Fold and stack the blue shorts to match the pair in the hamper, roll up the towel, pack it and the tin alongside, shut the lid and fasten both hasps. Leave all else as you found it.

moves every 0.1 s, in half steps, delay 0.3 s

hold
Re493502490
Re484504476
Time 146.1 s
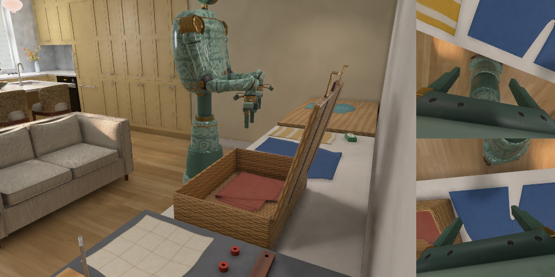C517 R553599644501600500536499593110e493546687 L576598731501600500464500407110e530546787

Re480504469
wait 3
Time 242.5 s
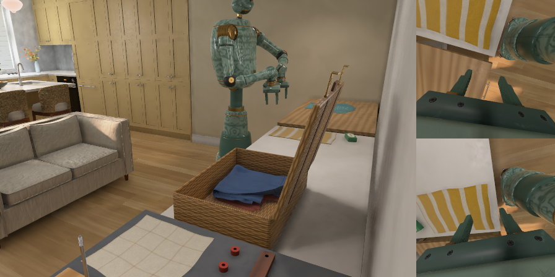C517 R609596775508600496411509545060e534553768 L638596830507600496412508546059e650518899

L506498482492502497500
L512496469486506495500
L519492457479508492500
L523488445473510490500
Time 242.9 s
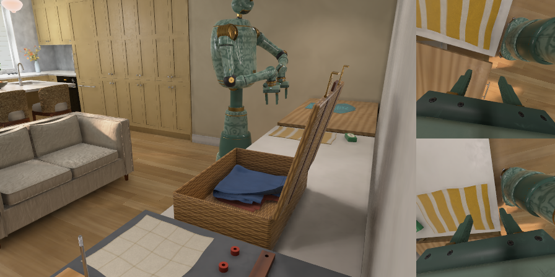C517 R609596775508600495411509545060e534553767 L638596830508600495412509546059e650518899

L528482434468512487500
L535472424461516482500e489514509
L538462417456520476500e485518511
L539452415454522472500e486518509
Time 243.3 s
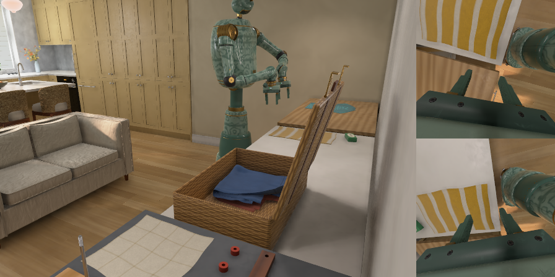C517 R609596775508600495411509545060e534553767 L642595821512597481415520549059e649519899

L542438412451526465500e486516509
L541424413450532459500e485518511
L536412420450536454500e482518512
L529406429451538448500e481520513
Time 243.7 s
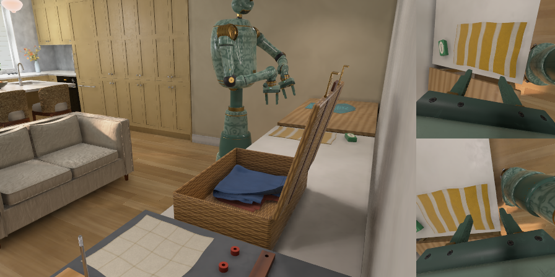C517 R609596775508600496411509545060e534553767 L650588805522585452427547550059e647522900

L519400440453540439500e479520512
L504402454458542432500e479522512
L492406467463544429500e478522514
L480416480468544425500
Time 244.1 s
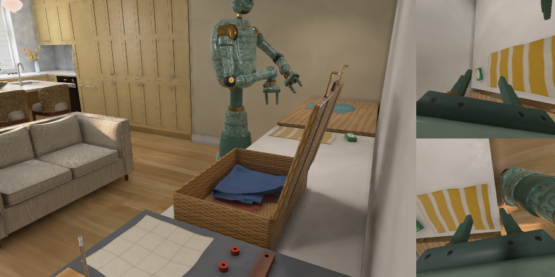C517 R609596775508600495411509545060e534553767 L658570788529554421461582542059e644525902

L469434492473544421500
L460454503480546419500
L455476514486546421500e475518511
L454498523493544424500e473518513
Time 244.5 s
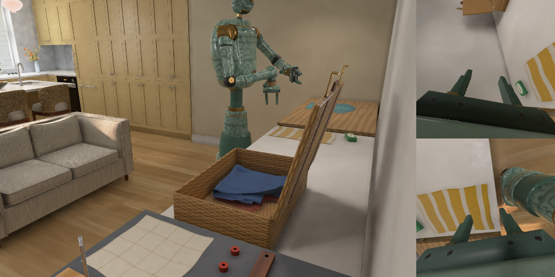C517 R609596775508600496411509545060e534553767 L657551780519519404518596522059e640529904

L453522530500542426500e475518511
L459540537504540429500e477516511
L467554543510538435500e480514510
L475564548515536442500e480510510
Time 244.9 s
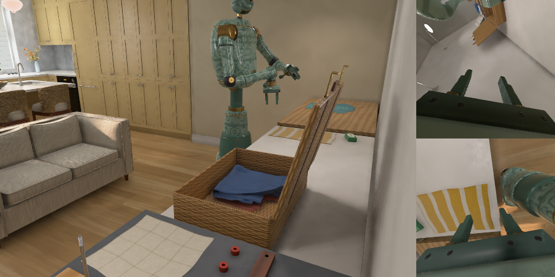C517 R610596775508600495411509545060e534553767 L648546782493505400571571499059e635532907

L482570552518534448500e483508510
L490570555518532454500e484508508
L495568555521530461500e487508508
L500564554522526466500e490506507
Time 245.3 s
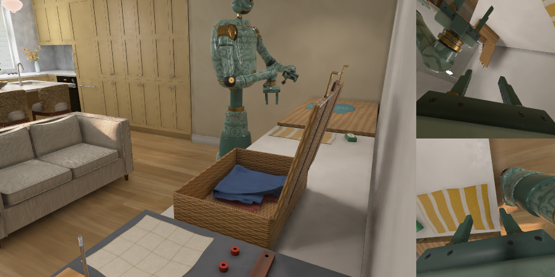C517 R609596775508600495411509545060e534553767 L641556791472521406593531479059e631535910

L502556551520522472500e490504507
L504546545518518478500e491502506
L505538538515514483500e494502505
L503530530512510487500e495502504
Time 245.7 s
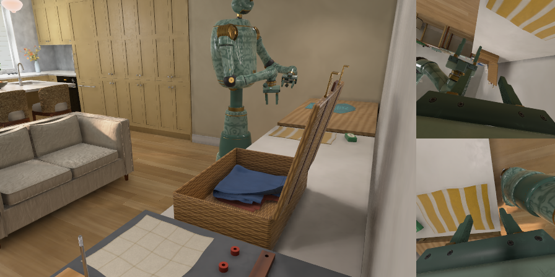C517 R609596775508600496411509545060e534553767 L640570802463543418592508462059e627537912

L502518521509506491500e496502502
L502508511
hold
hold
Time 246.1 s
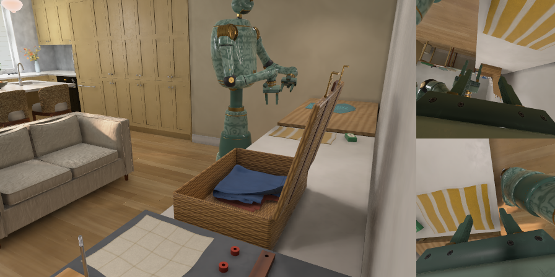C517 R609596775508600496411509545060e534553768 L640579810461557427588500453059e626538913

hold
R501500498
R503502490494496498500
R506506467482488494500e496500499
R512510442467478494500e492502501
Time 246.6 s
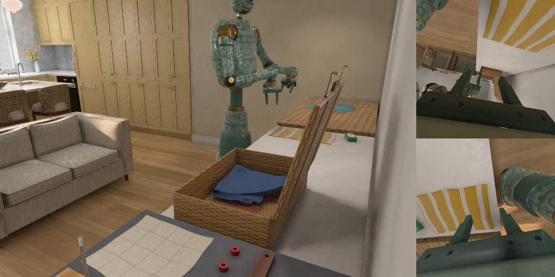C517 R609596775508600495411509545060e534553768 L641580812461558429588500452059e625538913

R518508417453466493500e490502503
R524500399437454494500e486502502
R527488384421442500500e480500503
R531470382408430508500e478502504
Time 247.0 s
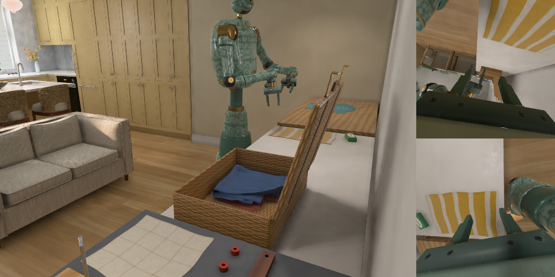C517 R612598766513597480407518533060e533553767 L641580812461558429588500452059e625538913

R536450393397422519500e475502504
R542432414386416531500e475502504
R550424448378412542500e472500504
R555426488372410553500e472500504
